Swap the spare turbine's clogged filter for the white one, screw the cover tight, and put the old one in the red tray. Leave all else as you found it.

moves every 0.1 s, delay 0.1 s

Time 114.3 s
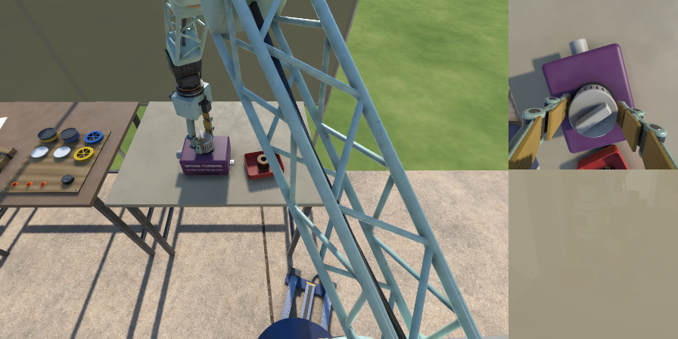C552 R448672421500600500533500594084e489507344

R500500500500460500500
R500500500500460500500
R500500500500460500500
R500500500500460500500
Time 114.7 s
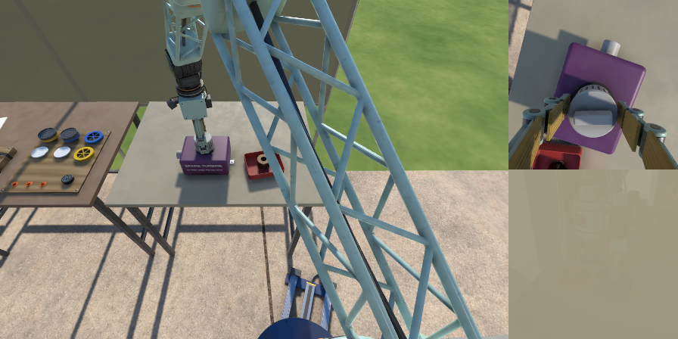C552 R448672421500600500473500596084e489507344

R500500500500460500500
R500500500500460500500
R500500500500460500500
R500500500500460500500
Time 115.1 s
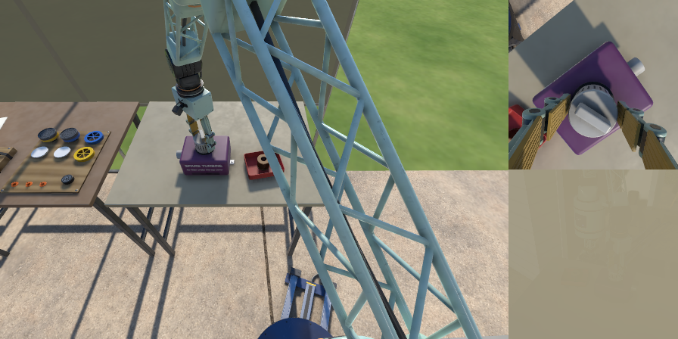C552 R448672421500600501423500564084e489507344

R500500500500460499500
R500500500500460499500
R500500499499463500484
R500500500499477500500
